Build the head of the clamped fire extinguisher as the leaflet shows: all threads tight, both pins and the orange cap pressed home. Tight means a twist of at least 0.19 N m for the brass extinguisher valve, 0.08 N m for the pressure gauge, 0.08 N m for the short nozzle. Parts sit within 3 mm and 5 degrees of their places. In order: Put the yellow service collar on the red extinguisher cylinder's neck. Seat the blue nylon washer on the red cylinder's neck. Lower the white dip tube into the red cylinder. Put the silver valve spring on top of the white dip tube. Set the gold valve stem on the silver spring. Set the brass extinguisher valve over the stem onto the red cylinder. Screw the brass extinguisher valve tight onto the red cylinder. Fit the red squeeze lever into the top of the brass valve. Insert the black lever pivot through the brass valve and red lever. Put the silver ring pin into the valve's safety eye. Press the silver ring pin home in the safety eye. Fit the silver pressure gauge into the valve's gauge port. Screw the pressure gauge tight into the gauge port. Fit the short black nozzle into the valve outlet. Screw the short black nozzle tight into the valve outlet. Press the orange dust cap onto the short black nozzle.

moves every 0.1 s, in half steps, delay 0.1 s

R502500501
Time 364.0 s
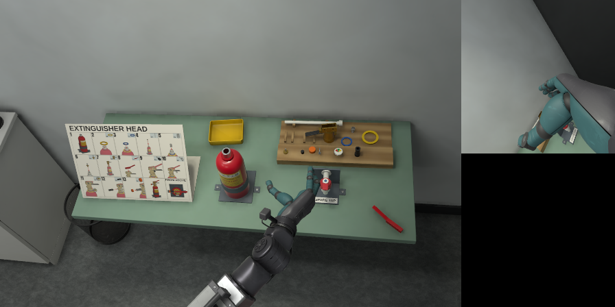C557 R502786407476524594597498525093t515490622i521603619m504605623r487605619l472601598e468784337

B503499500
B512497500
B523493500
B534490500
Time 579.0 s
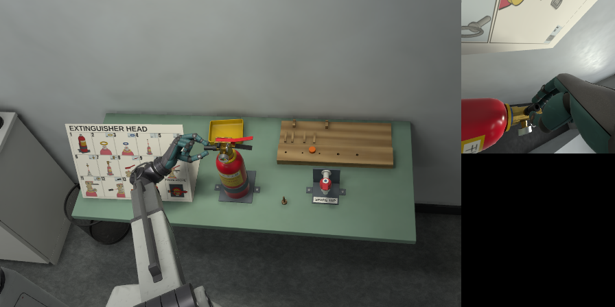C557 R435824461599500485512442581018t514531621i524564622m506564623r492528566l483531557e390825423

R503498500398500515500t500499501l500500505
R503498500398498515500i500499501r499501503
R502498501398498515500r499501503l500500502
R502498501397500517500
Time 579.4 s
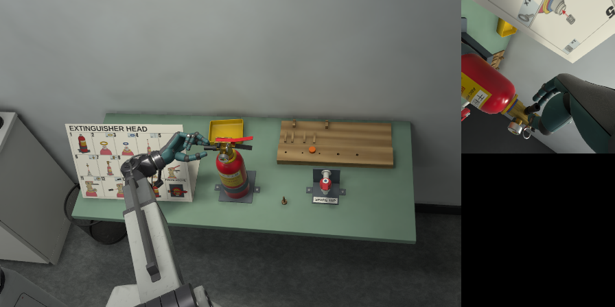C557 R435823461599499486514514598027t515527622i523568623m506568623r492530572l483531564e390807420

R504498501395500516500r500501503l500501502
R506498502398500515500r500501503l500501502
R505500504412500514500l500501502
R504500501430502510500l500501504
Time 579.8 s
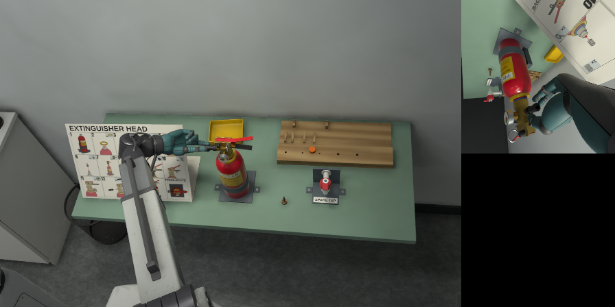C557 R435823461599499486509580560026t515527622i523567623m506568623r491531576l482532567e392793432

R504500501459502506500
Rl500500502
hold
R503498500l500500501
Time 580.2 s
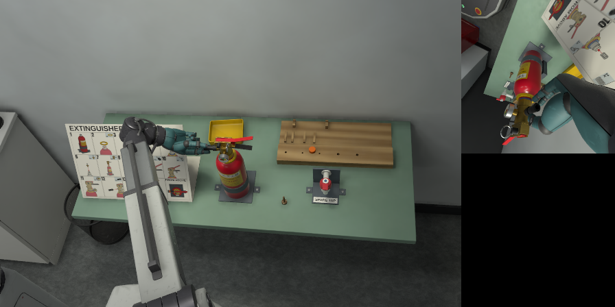C557 R436823462599500486504595530026t515527622i523567623m506568623r491531578l482532570e393791440

R503498500500500500500
hold
Rt500504500i500494499m500497500
R503500503t500506500i500493499m500496500
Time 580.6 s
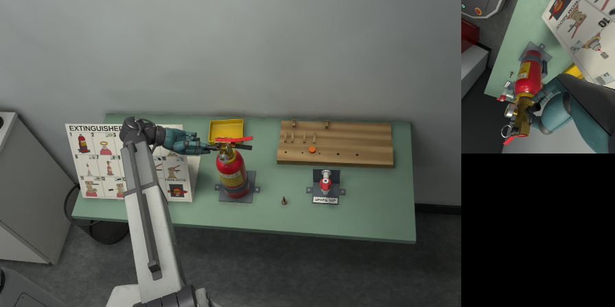C557 R436823461599500486504595530026t515527622i523567623m506568623r491531578l482532570e393790440

Rt500506500i500494499m500496500
Rt500505500m500496500
Rt500505499i500502500m500496500
Rt500504499m500495500
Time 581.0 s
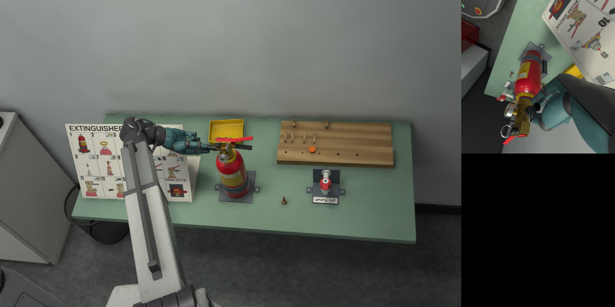C557 R436823462599500486504595530013t515534622i524561623m506563623r491531578l482532570e393790440

Rt500500499m500495500
Rt501504499i499500500m500499499
Rt501511496i499496499m500496497r500499496l501500498
Rt501512496l501499496
R503500500515500497500t501508497r500499496l502499496
R503502500542500493500t502510497r500499496l502499496
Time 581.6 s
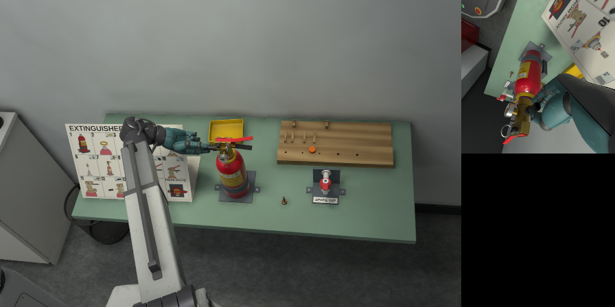C557 R436823462599500486505595530010t515536621i523562622m506560622r491531576l482532568e393790440

R503502500570500490500t502512496i500496499m500495498r500499496l501500496
R503502500590500488500t502514495i500495499m499494498r500499496l501499496
R503502500599498485500t503516494i499494499m499493498r500499496l501499496
R502502501602498485500t503517493i499493499m499492497r500499496l501500496
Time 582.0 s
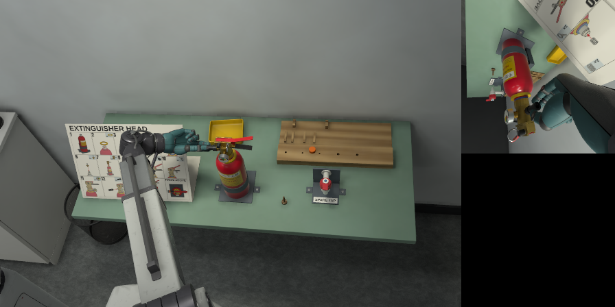C557 R436823461599499485511570570010t514537621i524562622m506560622r492530572l483531562e392795429

R502502501604498486500t503518492i499492498r500499496
R503504503604498486500t503519492i498491497m500492496r500499496
R503504503603498483500m500492497r500500496l500501499
R502502504603500483500
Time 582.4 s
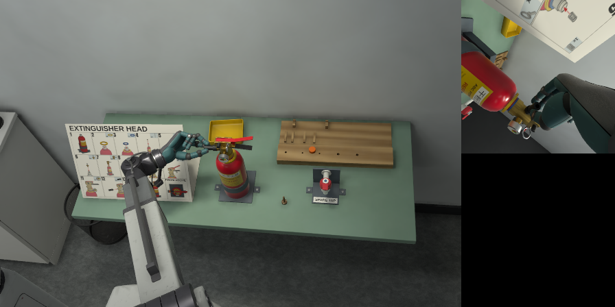C557 R436823461599500485515500599008t515537621i524561622m505559622r492528568l484531558e391810420

R502502504597500485500
R502502504583500487500m500493497r500500497
R502500504557500490500
R502500504525500494500
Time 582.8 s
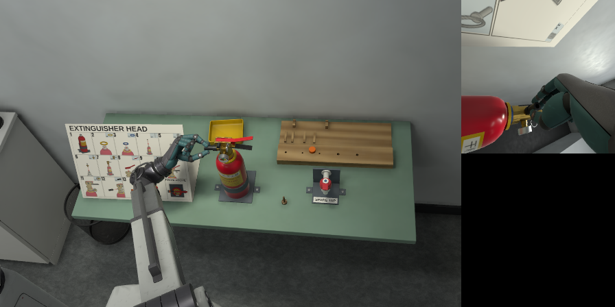C557 R436824461599500485511434575008t515537622i523561622m505558622r492529566l484531557e391827425

R500500503507500498500
hold
hold
Rt501510496i500496499m500497498r500500499l500499500
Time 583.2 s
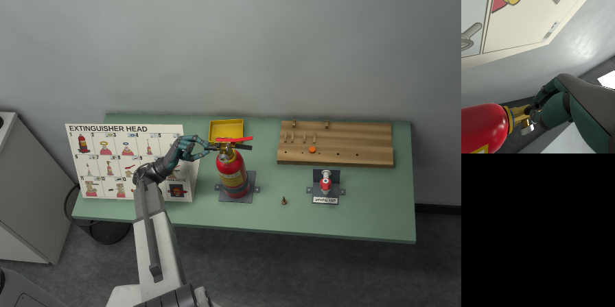C557 R436824461599499486509426566009t515536622i523561622m506559622r492528565l483531556e391830427

Rt500501500i500501500m501500500r500500501l500500501
Rt500499500m500501500r499500500l500501500
R500500503r500500499l500501500
Rt500500499i500501500m500501500r500500499
R502500501494500501500t500500499m500501500
R500500500471500505500t500496499i500505500m500506499r500500501l500500501
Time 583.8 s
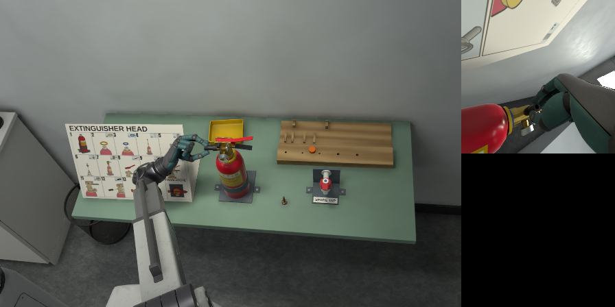C557 R436824461599499486509426567013t514533622i523563622m506560622r492528565l483532556e391830427

R500500500444498509500t501493500i500507501m500508500r500500504l500499506
R500498500419498512500r500502509
R501498498405500513500t500497501l500500507
R501498498399500514500i501500500m501500500r499502506l500500503
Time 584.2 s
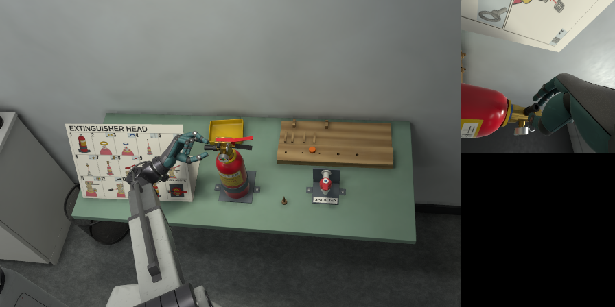C557 R435823461599499486513466593027t515527622i523569623m506568622r492529572l483531562e390821421

R502498501396500514500i501499500r499501504l499501507
R502498501395500516500i500498500r500501503l499501506
R503498503397500517500r500501502l500501505
R503498503398500515500
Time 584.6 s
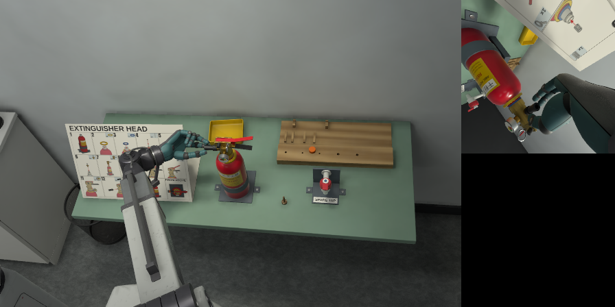C557 R435823461599499486513542590026t515527622i524568623m507567622r491531577l482532569e391803421

R504498501399500514500m500500501
R504500501410500513500
R506500502430500510500
R504500501459502506500
